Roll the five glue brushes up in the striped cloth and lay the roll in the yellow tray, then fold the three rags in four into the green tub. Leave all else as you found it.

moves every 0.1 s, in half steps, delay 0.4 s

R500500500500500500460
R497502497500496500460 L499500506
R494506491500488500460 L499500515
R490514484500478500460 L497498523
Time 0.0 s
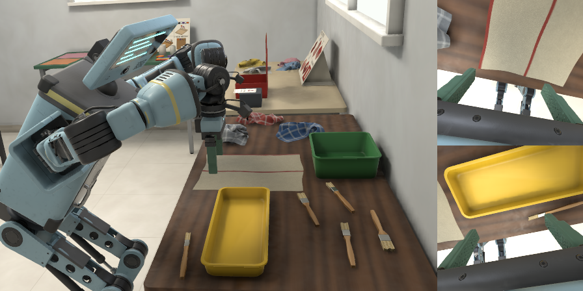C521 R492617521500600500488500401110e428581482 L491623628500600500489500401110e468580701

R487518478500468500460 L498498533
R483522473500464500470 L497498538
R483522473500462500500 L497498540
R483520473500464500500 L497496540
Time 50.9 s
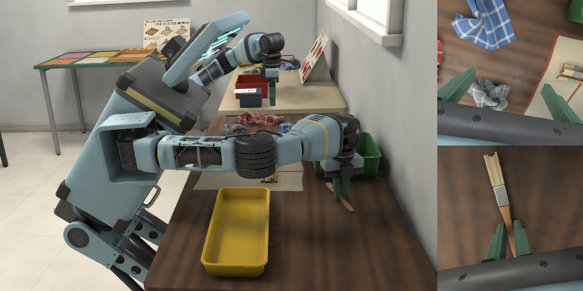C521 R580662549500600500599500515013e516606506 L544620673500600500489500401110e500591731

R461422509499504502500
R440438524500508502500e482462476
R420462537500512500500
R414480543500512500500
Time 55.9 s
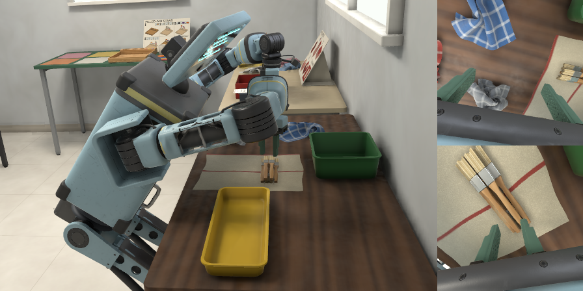C521 R533643594500600500585500448034e517587519 L544620673500600500489500401110e500591731

R506494472500536500500
R506494472500534500500
R506494472500534500500
R506494472500534500500
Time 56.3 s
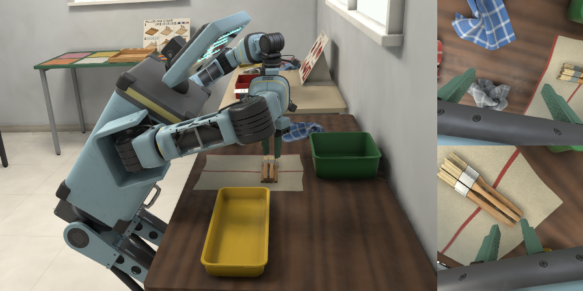C521 R535641588500600500569500428034e515586514 L544620673500600500489500401110e500591731

R506494474500534500500e487488480
R508494471500536500500e487490478
R508494471500534500500e487492480
R506496472500534500500e488492482
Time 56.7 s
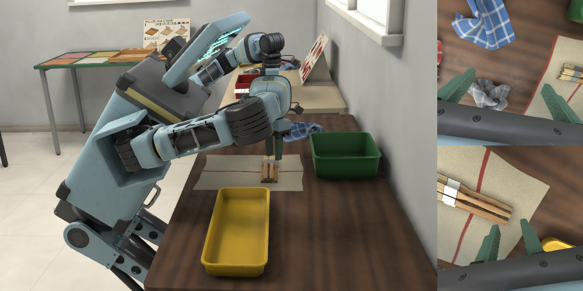C521 R536640582500600500548500412034e513585508 L544620673500600500489500401110e500591731

R506494472500534500500
R506494472500534500500
R506494474500532502500
R505496478500528502500
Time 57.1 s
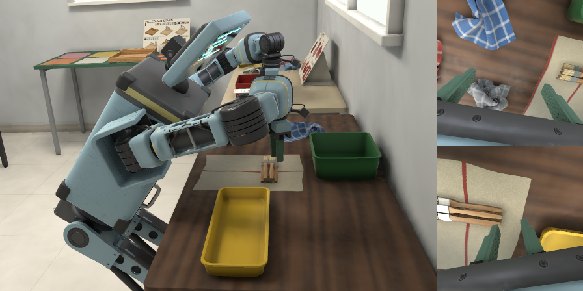C521 R537639576500600500523500403034e510583504 L544620673500600500489500401110e500591731

R505496485498520500500
R502498491498510500500
hold
hold
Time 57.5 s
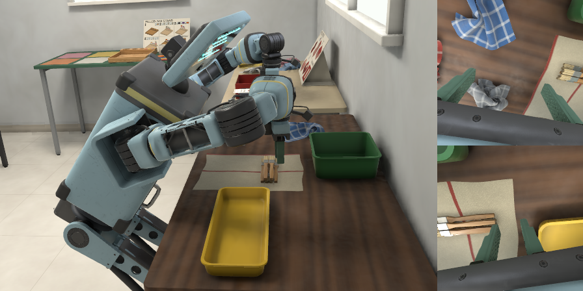C521 R539638570500600500498500400034e507582499 L544620673500600500489500401110e500591731

hold
B496502500
B486507500
B471515500
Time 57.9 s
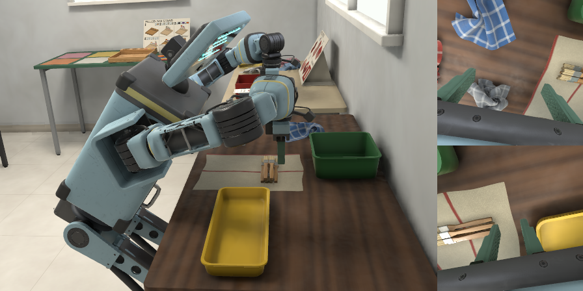C521 R539637568499600500488500401034e507582498 L544620673500600500489500401110e500591731

R493496504500500498500 B460521500
B454523501
B456522501
B464518500
B478512500
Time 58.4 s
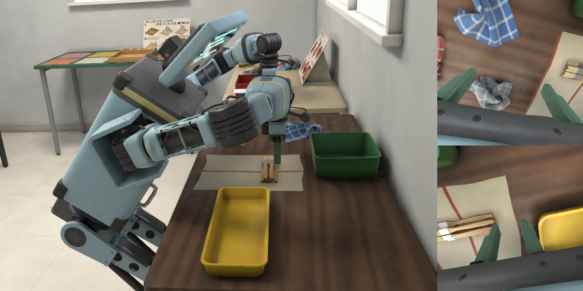C521 R535638571499600500488500401034e501582502 L540620676499600500489500401110e494591735

B492504500
hold
hold
R500500500
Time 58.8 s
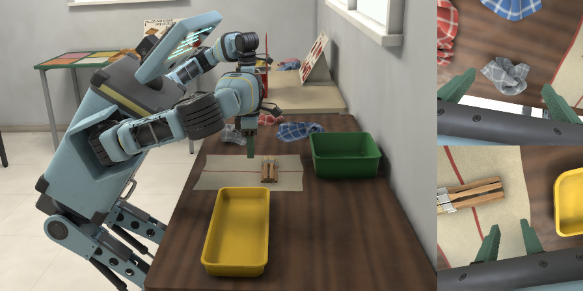C521 R516637583500600500489500401034e484582513 L521619688500600499489499401110e477591746

hold
hold
hold
R512502497 L510506483500500500460
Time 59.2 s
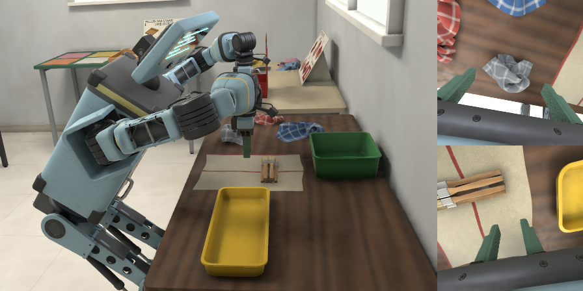C521 R515637584500600500488500401034e482582514 L520620689500600500489500401110e475591748

R522502497 L520512464500500500460
R536506496 L535520440500500500460
R546508495 L544526426500500500460
R550508494 L547530419500500500460
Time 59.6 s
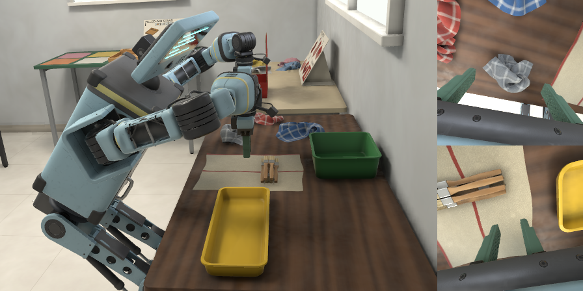C521 R515637584500600500489500401034e482582515 L520620689500600500489500401110e475591748

R550506494 L549530419500500500471e557490435
R550506494 L548528417e554492432
R550508494 L547528419e549496431
R552508494 L547528419
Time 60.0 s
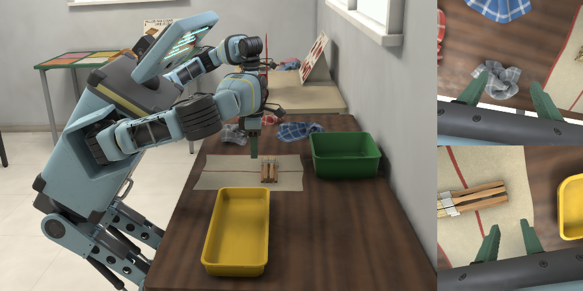C521 R522638584500600500488500401034e484584517 L526624678500600500489500401063e484589740

R550508494 L547528419
R550506494 L549528419500502498500
R550508494e512506526 L549530419
R548514495e513506528 L547530419
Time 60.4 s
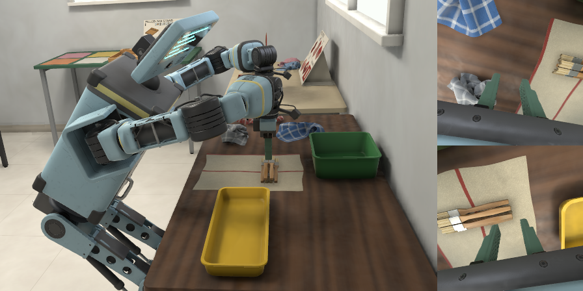C521 R533640582500600500488500401034e487586521 L537630660499600500489500401034e496588725

R544518496 L547530421
R536530496 L544538426
R528536495 L541548437e518520420
R516536498 L528552461
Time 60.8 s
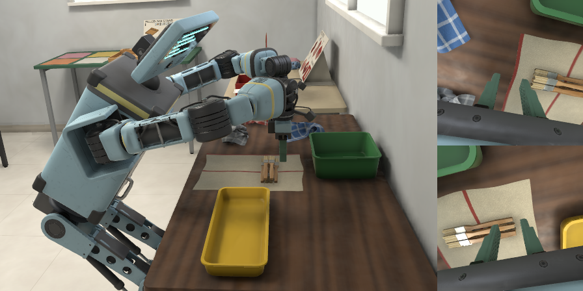C521 R544641581499600500488500401034e490588526 L547636642499600500488500401034e506590707

R510526500 L514544489
R502514501 L504528501
hold
hold
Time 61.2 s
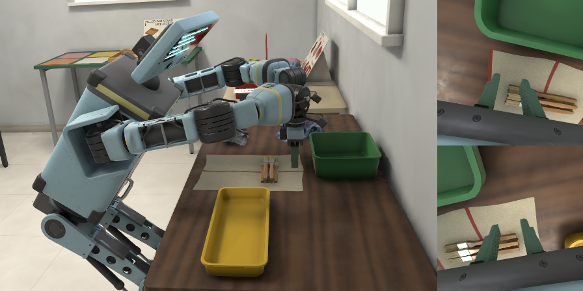C521 R552647580499600500489500401034e493592531 L557645626499600500488500401034e511594689

hold
R502506500 L502506501
R502514500 L502514501502500500500
R504522499 L502522501
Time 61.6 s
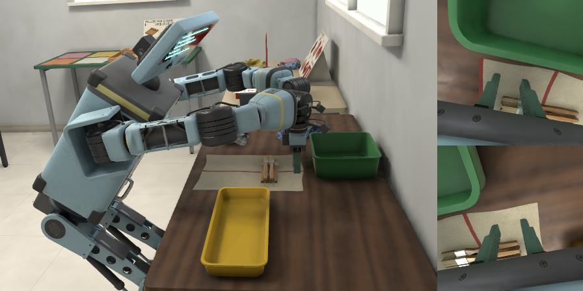C521 R553651580500600500489500401034e493594531 L558651625500600500488500401034e512597687

R504528499502500500500 L502528501
R504532499 L505530503
R503530497 L504530501
R503524497 L502524501
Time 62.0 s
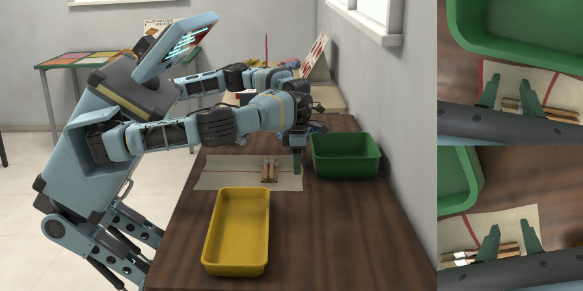C521 R553652580500600500489500401034e493595531 L559652625500600500488500401034e512598687

R502518500 L502516501
R502508500 L500508500
hold
R500500500
